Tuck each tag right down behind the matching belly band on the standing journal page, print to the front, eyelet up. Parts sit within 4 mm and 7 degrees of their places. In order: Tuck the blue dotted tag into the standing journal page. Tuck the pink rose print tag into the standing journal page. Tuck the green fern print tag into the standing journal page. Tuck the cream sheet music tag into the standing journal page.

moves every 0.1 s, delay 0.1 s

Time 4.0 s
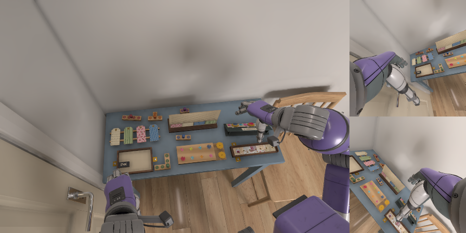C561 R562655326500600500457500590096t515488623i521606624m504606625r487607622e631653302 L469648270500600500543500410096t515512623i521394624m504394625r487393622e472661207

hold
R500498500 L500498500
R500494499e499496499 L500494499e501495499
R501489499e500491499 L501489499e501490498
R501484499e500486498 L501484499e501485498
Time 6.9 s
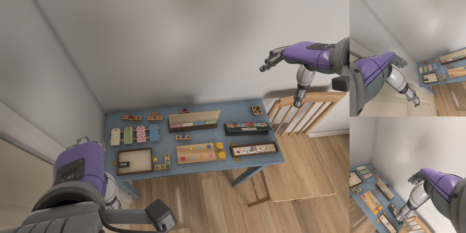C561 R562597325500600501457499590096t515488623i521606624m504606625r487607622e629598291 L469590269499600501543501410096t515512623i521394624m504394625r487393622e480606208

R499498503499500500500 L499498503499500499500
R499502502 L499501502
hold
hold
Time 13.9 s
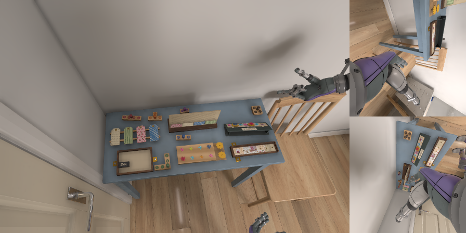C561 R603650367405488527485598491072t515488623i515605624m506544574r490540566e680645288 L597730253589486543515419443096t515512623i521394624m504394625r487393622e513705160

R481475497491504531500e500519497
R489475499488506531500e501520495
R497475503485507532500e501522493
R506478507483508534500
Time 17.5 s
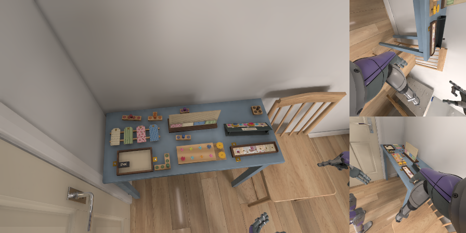C561 R656702295476593471424500565072t515488623i515605624m506544574r490540566e707662225 L597730253589486543514419443096t515512623i521394624m504394625r487393622e513705160

R500500500
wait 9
B502501504
B508504512
B516509523
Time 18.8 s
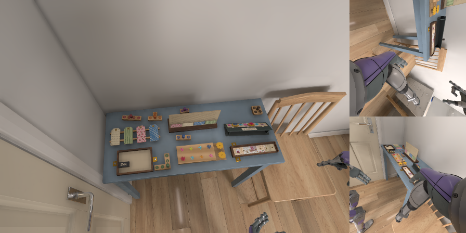C561 R655702296476593471424500564072t515488623i515605624m506544574r490540566e707662226 L596730253589486544515419443096t515512623i521394624m504394625r487393622e513706160

B523513534
B530517545
B536520554
B541524562
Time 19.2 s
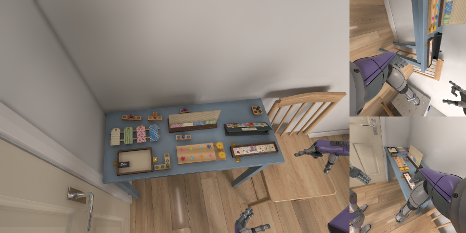C561 R632702309479593469417500555072t515488623i515605624m506544574r490540566e695662242 L579730260583486553521419445096t515512623i521394624m504394625r487393622e508706158

B544527568
B547528571
B549529574
B550530577
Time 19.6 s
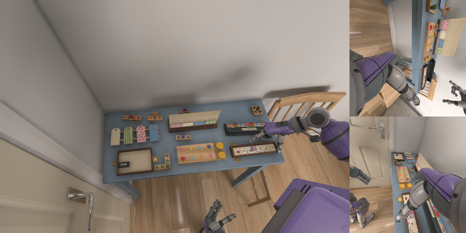C561 R587702327487593465407500537072t515488623i515605624m506544574r490540566e663662273 L545730267570486570532419451096t515512623i521394624m504394625r487393622e498706153

B550531578
B549530576
B547529572
B544527568
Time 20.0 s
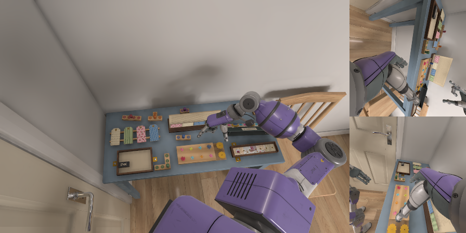C561 R533702334495593463401501514072t515488623i515605624m506544574r490540566e620662301 L507730267552486584543419460096t515512623i521394624m504394625r487393622e488706144

B541525564
B536521555
B531517546
B524513537
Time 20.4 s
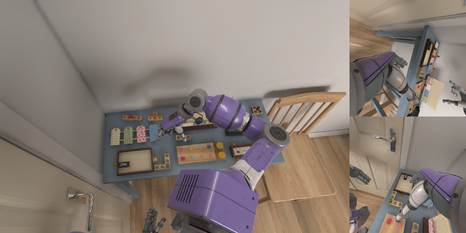C561 R491702331502593463400501495072t515488623i515605624m506544574r490540566e581662314 L478730260536486592549419469096t515512623i521394624m504394625r487393622e481706136

B518510527
B510506516
hold
hold
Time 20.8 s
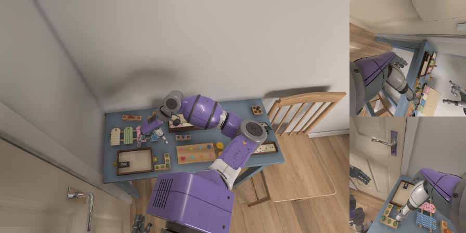C561 R475702328505593463401501488072t515488623i515605624m506544574r490540566e563662318 L467730256529486595551419472096t515512623i521394624m504394625r487393622e479706131

hold
hold
hold
hold
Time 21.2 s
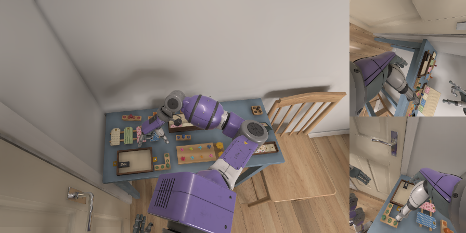C561 R476702328505593463401500488072t515488623i515605624m506544574r490540566e563662318 L468730256529486595552419472096t515512623i521394624m504394625r487393622e479706131

hold
hold
hold
hold
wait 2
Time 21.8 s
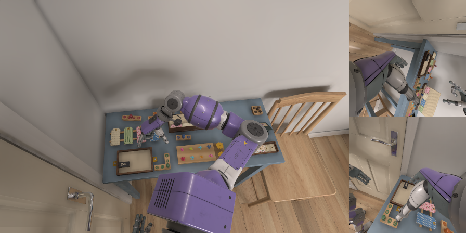C561 R476702328505593463401500488072t515488623i515605624m506544574r490540566e563662318 L468730256529486595552419472096t515512623i521394624m504394625r487393622e479706131

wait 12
R498508513t500503501i500492502
R496517526t500508502i500486502
R495521531t500511501i500484501
R496522529t500511501i500488500
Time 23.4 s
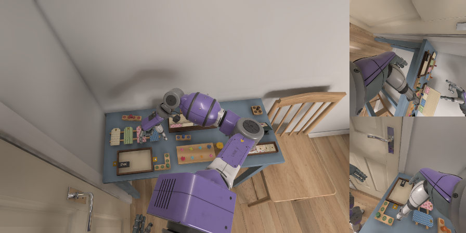C561 R475707335505593462401500488062t515493624i515595626m506544574r490540566e560662320 L468730256529486595552419472096t515512623i521394624m504394625r487393622e479706131

R496523528t500510500i500489500
R495525529t500510500i500495500
R495526530t500510500i500495500
R495527529t500501500i500497500e477495515
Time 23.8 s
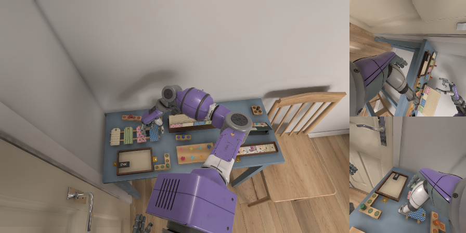C561 R473717348505592462401500488043t515506625i515583626m506544574r490540566e552662326 L468730256529486595552419472096t515512623i521394624m504394625r487393622e479706131

R496526526t500511499i501484498m500500498r500500498
R497523523t500502500i499500500m500499500r501500500
R498520518t500502500i500504500m500500501
R498517513501499500500t500499500m500500501r500500501
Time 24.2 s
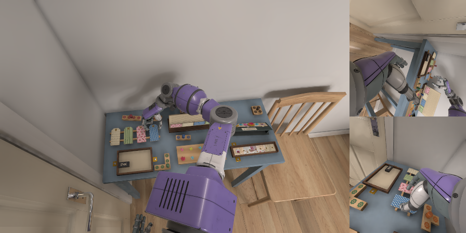C561 R472728359505593462401500488032t515513625i515576625m506543574r490540565e542661332 L468730256529486595552419472096t515512623i521394624m504394625r487393622e479706131

R499515508i500503500
R499512504
R500508501
R500504500
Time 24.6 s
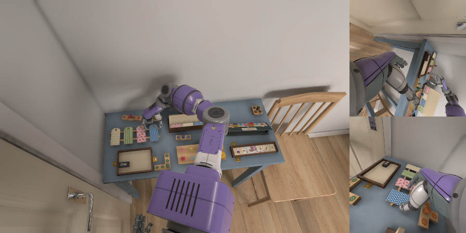C561 R471734362505593463401500487035t515513625i515581625m506544574r490540566e536664334 L468730256529486595552419472096t515512623i521394624m504394625r487393622e479706131

hold
hold
hold
R500508499t500505500i500495500
R500515499
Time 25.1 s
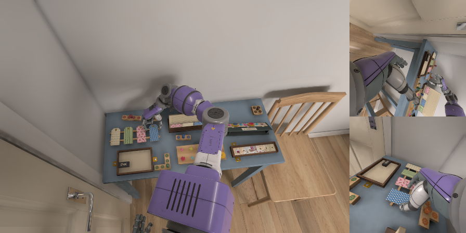C561 R471735362505593463401500487035t515513625i515581625m506544574r490540566e536665333 L468730256529486595552419472096t515512623i521394624m504394625r487393622e479706131

R500514500t500505500i500495500
R500508500t500504500i500495500
R501504500t500504500i500495500
Rt500504500i500495500
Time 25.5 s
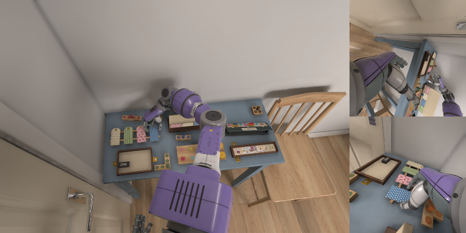C561 R471740362505593463401500487027t515518625i515576625m506544574r490540566e534669333 L468730256529486595552419472096t515512623i521394624m504394625r487393622e479706131

R500500500t499504500i500495500
Ri500496499
Rt500507499i501493499m500500498r500501498
Rt500509498i501491498m500500497r500500497
Rt500510498i501491499m500500497r500500497
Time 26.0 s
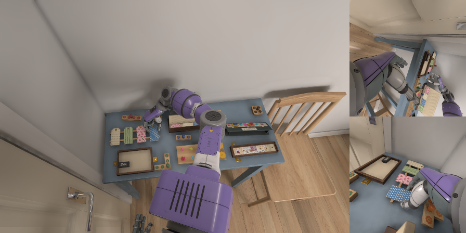C561 R472740362505593463401500487021t515521625i515571625m506543574r490540566e534669332 L468730256529486595552419472096t515512623i521394624m504394625r487393622e479706131

Rt500508498i501492498m500500497r500500497
Rt500509498i501491498m500500497r500500497
Rt500510498i501490498m500500497
Rt500511497i501489497m500500497r500501497
